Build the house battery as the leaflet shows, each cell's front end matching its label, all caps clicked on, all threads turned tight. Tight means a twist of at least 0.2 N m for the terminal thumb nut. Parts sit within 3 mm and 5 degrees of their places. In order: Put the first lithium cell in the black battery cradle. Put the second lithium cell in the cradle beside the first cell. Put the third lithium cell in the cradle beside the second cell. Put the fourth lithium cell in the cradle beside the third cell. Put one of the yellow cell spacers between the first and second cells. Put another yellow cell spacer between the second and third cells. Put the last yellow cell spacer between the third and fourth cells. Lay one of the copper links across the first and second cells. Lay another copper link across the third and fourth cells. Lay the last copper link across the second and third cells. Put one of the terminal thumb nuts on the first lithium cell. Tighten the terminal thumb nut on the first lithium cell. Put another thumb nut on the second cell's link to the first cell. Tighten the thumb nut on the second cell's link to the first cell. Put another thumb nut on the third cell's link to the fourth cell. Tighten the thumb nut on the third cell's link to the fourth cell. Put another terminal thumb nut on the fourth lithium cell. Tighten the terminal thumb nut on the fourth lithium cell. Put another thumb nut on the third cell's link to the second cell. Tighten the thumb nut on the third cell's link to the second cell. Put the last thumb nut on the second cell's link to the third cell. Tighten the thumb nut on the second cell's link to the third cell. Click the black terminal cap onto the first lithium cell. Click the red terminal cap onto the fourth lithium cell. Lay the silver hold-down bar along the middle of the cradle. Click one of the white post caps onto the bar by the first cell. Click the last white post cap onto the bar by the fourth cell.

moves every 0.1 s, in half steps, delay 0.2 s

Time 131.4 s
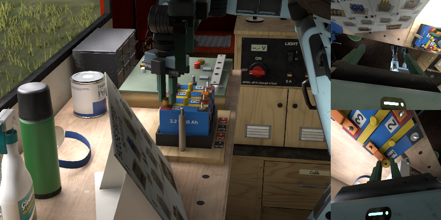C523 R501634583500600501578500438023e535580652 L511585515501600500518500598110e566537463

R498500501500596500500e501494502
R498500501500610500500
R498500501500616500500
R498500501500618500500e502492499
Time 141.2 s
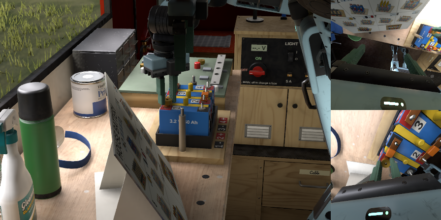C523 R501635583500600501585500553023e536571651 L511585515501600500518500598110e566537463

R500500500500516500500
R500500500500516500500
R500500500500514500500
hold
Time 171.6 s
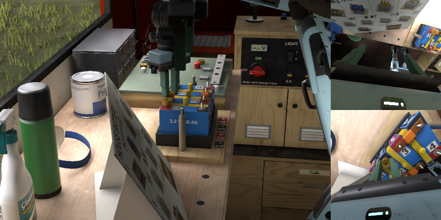C523 R503635596500600502573499568023e538567663 L511585516501600500518500598110e566536463

hold
R500500500498506501500
R500500500498514501500
R500500500500516500500
R500500500500512500500
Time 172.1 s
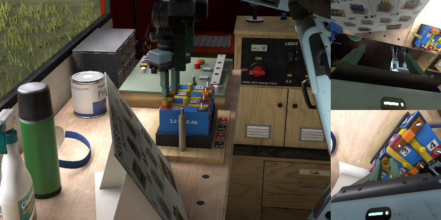C523 R503635596500600502574499567023e538567663 L511585515501600500518500598110e566537463

hold
hold
R500500500500514500500
R500500500500526500500
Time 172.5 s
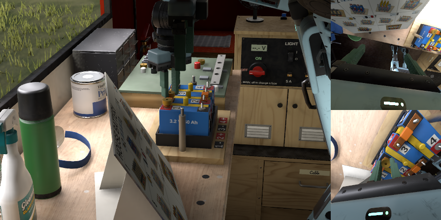C523 R503635596500600502580499561023e538567663 L511585515501600500518500598110e566537463

R500500500500528500500
R500500500500522500500
R500500500500512500500
hold
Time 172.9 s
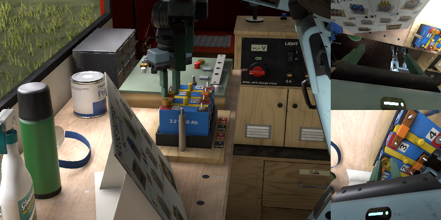C523 R503635596500600502587499549023e538566663 L511585515501600500518500598110e566537463

hold
R500500500500510500500
R500500500500516500500
R500500500500516500500
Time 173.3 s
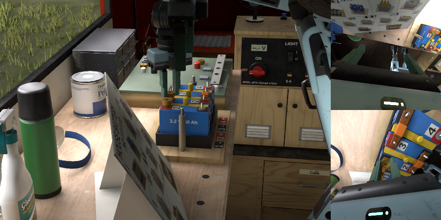C523 R503635596500600502590500545023e538566663 L511585515501600500518500598110e566537463

R500500500500512500500
R500500500500508500500
hold
hold
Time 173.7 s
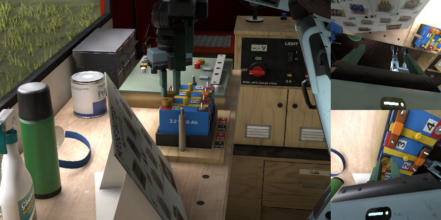C523 R503635596500600502593500536023e538566663 L511585515501600500518500598110e566537463

R500500500500510500500
R500500500500516500500
R500500500500516500500
R500500500500514500500
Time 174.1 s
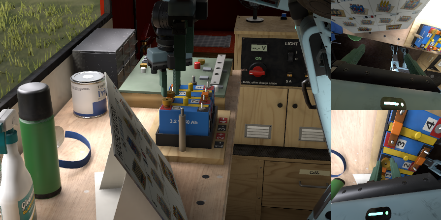C523 R503635596500600502594500533023e538566663 L511585515501600500518500598110e566537463

hold
hold
R500500500500502500510
hold
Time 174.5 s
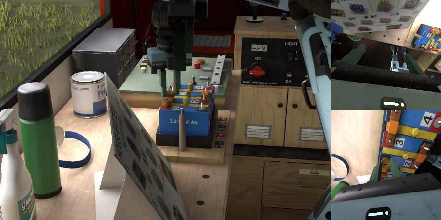C523 R503635596500600502597500525023e539566662 L511585515501600500518500598110e566537463

hold
hold
R500498500
R500488500e504484500
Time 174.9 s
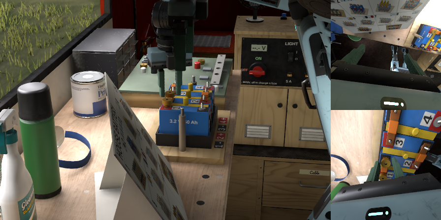C523 R503635596500600502597500525033e539566662 L511585515501600500518500598110e566537463

R501474502e505480502
R499460510e507482508
R496454523500494500500e511480519
R491466542498480501500e513486536
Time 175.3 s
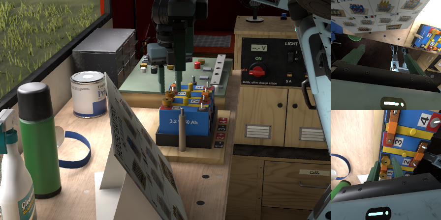C523 R503631596500600502597500525033e539563662 L511585515501600500518500598110e566537463

R488488561500466500500e514500550
R482504588500450500500e516514566
R477512608500436500500e522518577
R476518623500426500500
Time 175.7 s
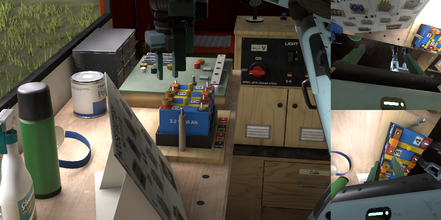C523 R501625607499600501591500542033e542561670 L511585515501600500518500598110e566537463

R475516625501418502500
R477516624503412501500e531548577
R476516618502412499510
R477518616502414499500
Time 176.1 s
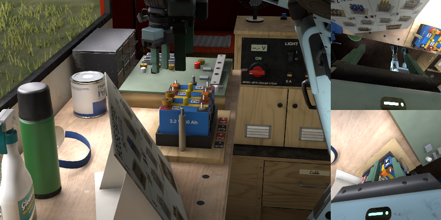C523 R496629633499600501554500584033e548566687 L511585516501600500518500598110e566537463

R477514608501416502500
R479514607501416502493
R479514607501418502500e527512533
R477516608503420501500e522508524
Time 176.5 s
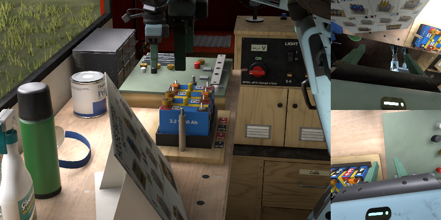C523 R491632657499600500494500600043e554575700 L511585516500600500518500598110e566537463

R477514608503420501500e518512520
R478516610500422500500e513516516
R478516613500424500500e508514510
R476514614501428502500
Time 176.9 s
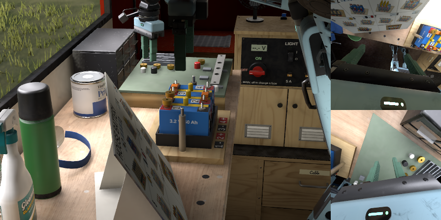C523 R487635680500600500439500579036e559577706 L511585515501600500518500598110e566537463

R480518605504436503500
R482516592502448504500
R487518567501464502500
R491524542502478499500
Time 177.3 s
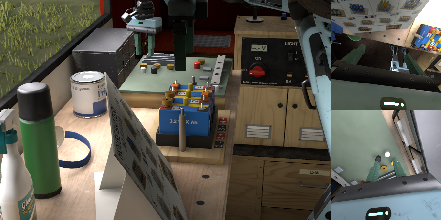C523 R482639704500600500409500541036e560581707 L511585516501600500518500598110e566537463

R493524520503490501500
R497520506
R498512501
R500506500500500500500
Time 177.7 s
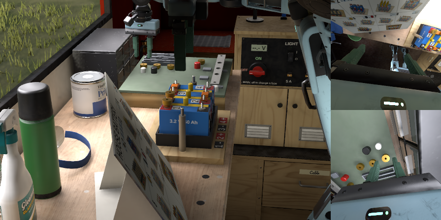C523 R481644712500600500404500527036e558584705 L511585515501600500518500598110e566537463

hold
R499500498
hold
hold
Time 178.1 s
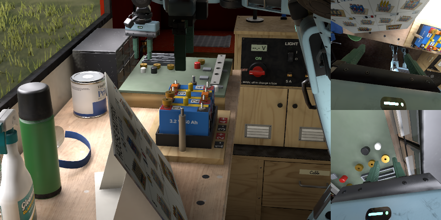C523 R481645712500600500404500527036e558585705 L511585516501600500518500598110e566537463

hold
R501506502500504500500
R503516501500508500500
R503524501502506499500
R500526500502504499500
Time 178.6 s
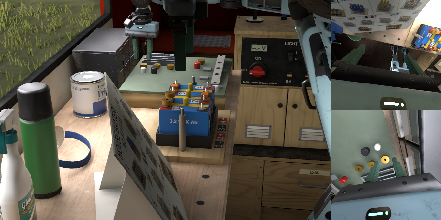C523 R481645712500600500404500529036e557585705 L511585515501600500518500598110e566537463

R500524500
R500518500
R500510500
R500502500500500500464
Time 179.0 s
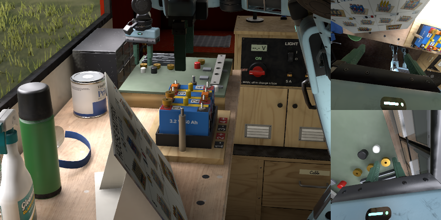C523 R481651712500600501405500532036e557588705 L511585515501600500518500598110e566537463

R500500500
hold
hold
R500498500
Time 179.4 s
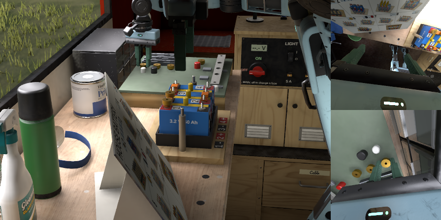C523 R481651712500600501405500532025e557588705 L511585515501600500518500598110e566537463

R500486500
R501472497e502480504
R502450492e505468504
R505436484500498500500
R508440468500484500500
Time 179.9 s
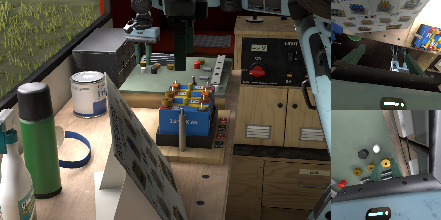C523 R481649712500600501405500532025e558587705 L511585516501600500518500598110e566537463

R511458450500466500500
R518466424500448500500
R524468402500432500500
R528468384500414500500e503480501
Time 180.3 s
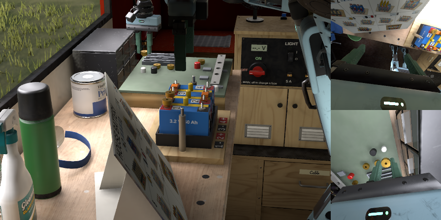C523 R482637705500600501402500520025e560581707 L511585515501600500518500598110e566537463

R530468376499402498500e496478493
R531470373501396497500e487480484
R528470377502394499500e481486478
R527468380500392500500e476484472
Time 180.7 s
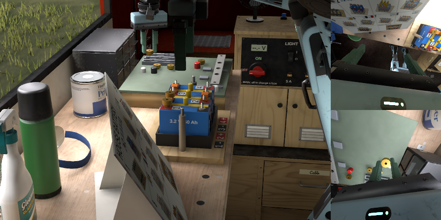C523 R488630682500600501408500461025e561577707 L511585516501600500518500598110e566537463

R528470382500394500500e473484467
R530472381499394498500e469484460
R527466380500396500500
R530468376502396499500
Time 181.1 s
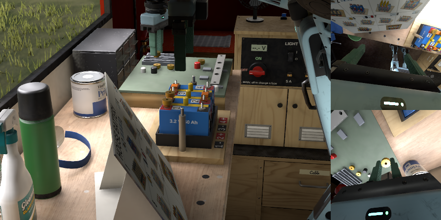C523 R494624656500600501464501407025e556573702 L511585516501600500518500598110e566537463

R530470376502398499500
R529472386500412500500e463484433
R525478400500428500500e470484437
R518490421499446498500e476494449
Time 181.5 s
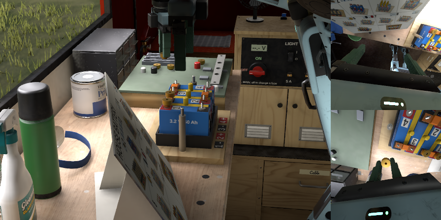C523 R500617630499600502539502408025e548570689 L511585515501600500518500598110e566537463

R512506443499460498500e483502461
R508528466500478500500
R505544479
R502548492
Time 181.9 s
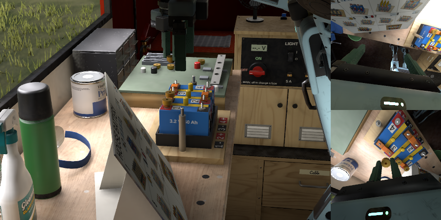C523 R505615612500600502574501433025e542569678 L511585515501600500518500598110e566537463

R499536498
R500524500
R500516500
hold
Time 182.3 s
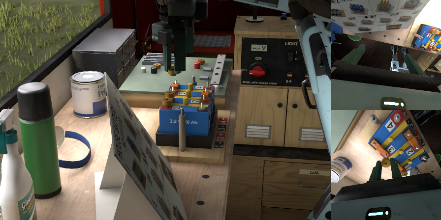C523 R505624609499600502577502436025e541573677 L511585516501600500518500598110e566536463

hold
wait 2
R500500500
hold
hold
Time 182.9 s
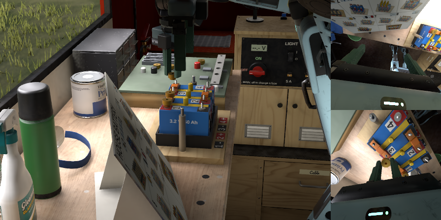C523 R505626609499600502576502436025e541574677 L511585515501600500518500598110e566536463

R502512499499500498500
R502524499
R503528501499500498500
R500526500
R500524500
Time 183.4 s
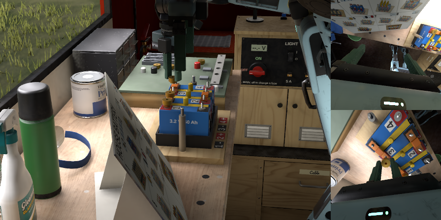C523 R505629609500600501576501436025e541576677 L511585515501600500518500598110e566536463

R500520500
R500512500
hold
hold
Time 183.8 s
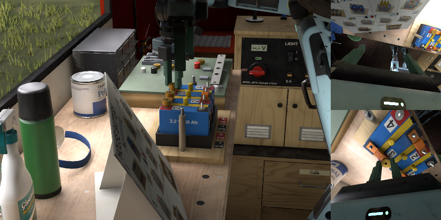C523 R506634609500600501576500436025e541579677 L511585515501600500518500598110e566536463

R500502500500520500500e501494502
R500502500500542500500
R500502500500564500500
R500502500499580498500e501496502
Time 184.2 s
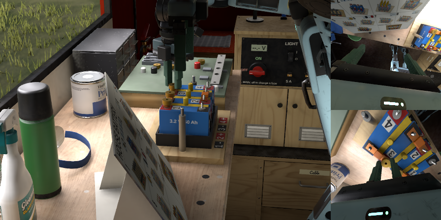C523 R506634609500600501570501428025e541579677 L511585515501600500518500598110e566536463

R500502500499598498500
R500502500500610500500
R500502500500616500500e501492502
R500502500500618500500
